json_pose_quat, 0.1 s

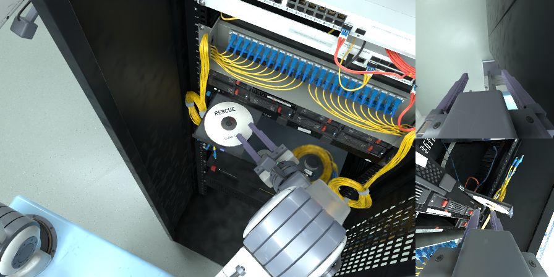R 707 -125 421, 53 75 -40, -84 40 -36, 25. L 636 185 629, 0 0 -100, 0 -100 0, 80. Camera 348 -198 1219, 35 17 -92, 44 -90 0
{"right": {"position": [0.707, -0.125, 0.421], "rotation": [0.526, -0.525, 0.652, 0.151], "gripper": 0.025}, "left": {"position": [0.636, 0.185, 0.629], "rotation": [0.000, -1.000, 0.000, 0.000], "gripper": 0.080}}

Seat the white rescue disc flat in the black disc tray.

{"right": {"position": [0.715, -0.101, 0.419], "rotation": [0.489, -0.465, 0.713, 0.193]}, "left": {"position": [0.635, 0.185, 0.629]}}
